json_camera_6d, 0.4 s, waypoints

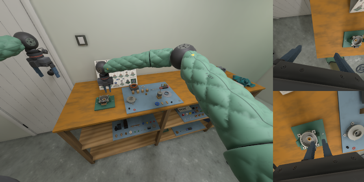R -239 -1 765, -1 78 63, 97 -13 18, 24. L -598 -108 625, -1 78 63, 100 5 -5, 110. Camera 1461, 1 -78 -63
{"right": {"position": [-0.239, -0.001, 0.765], "rotation": [-0.223, -0.616, 0.755, 0.975, -0.134, 0.178], "gripper": 0.024}, "left": {"position": [-0.598, -0.108, 0.625], "rotation": [0.074, -0.625, 0.777, 0.997, 0.051, -0.054], "gripper": 0.110}}

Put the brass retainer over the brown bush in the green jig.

{"right": {"position": [-0.104, -0.031, 0.819], "rotation": [-0.166, -0.619, 0.768, 0.986, -0.096, 0.136], "gripper": 0.051}, "left": {"position": [-0.598, -0.108, 0.626], "rotation": [0.073, -0.624, 0.778, 0.997, 0.052, -0.053], "gripper": 0.110}}
